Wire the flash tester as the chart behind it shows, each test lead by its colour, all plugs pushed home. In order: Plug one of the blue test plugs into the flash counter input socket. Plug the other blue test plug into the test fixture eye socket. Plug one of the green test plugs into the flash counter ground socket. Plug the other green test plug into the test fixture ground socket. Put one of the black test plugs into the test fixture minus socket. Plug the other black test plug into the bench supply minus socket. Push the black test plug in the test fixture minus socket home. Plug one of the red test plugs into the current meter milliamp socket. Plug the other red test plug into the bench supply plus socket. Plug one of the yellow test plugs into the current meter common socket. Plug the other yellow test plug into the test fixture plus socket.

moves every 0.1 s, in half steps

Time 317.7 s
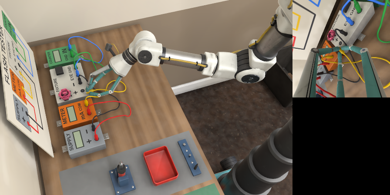C557 R456733410430566475562575523012t500485699i511501698m488500698e596682404

R513512500t500495501i507510502m494511502
Ri499502501m502502501
R505502496i496498500m504498500
Rm505497500
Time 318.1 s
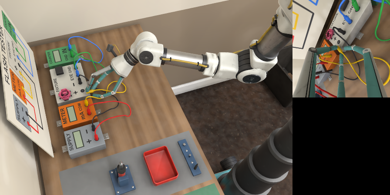C557 R457734410430567475562575523022t500478700i513508700m487508700e597682404

Rt500502499i496497500m505497500
Ri496498500m504497500
Ri499500500m501499500
Rt500507499i495497498m505497498
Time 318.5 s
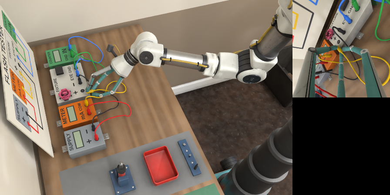C557 R457735410430567475562575523015t500478700i509505699m492505700e597682404

Rt500510498i493496497m508496497
hold
R504494498t500510497i493496497m508495496
R504486498t500512497i492495497m509494496
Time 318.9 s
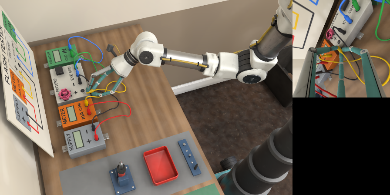C557 R457734410430567475563575523010t500480699i506504698m494504698e597682404

R504480498i491494496m510493495
R502474497503500500500t500512497i490494496m511493496
R500470497511496496500t500512496i489493495m512492494
R496464495523488490500t500513496i487492495m514491494
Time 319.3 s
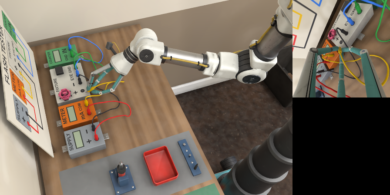C557 R458730410432569476564572527006t500484699i505504698m496504698e597682404

R492464494536480482500t500514496i486491494m515490493
R488466493546474475500t500515495i485490493m516489492
R486468495552468471500t500516495i483489492m517489492e420478550
R484470495551464468500e409472555
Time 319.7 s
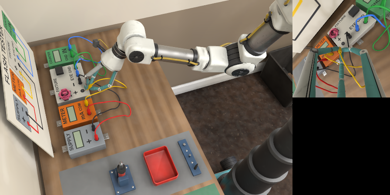C557 R456725410447584488566550556005t500485699i505504698m496504698e587680410

R483474500550462467500e400464550
R480478500546462465500e391458539
R478480499543460462500
R478482499540460460500
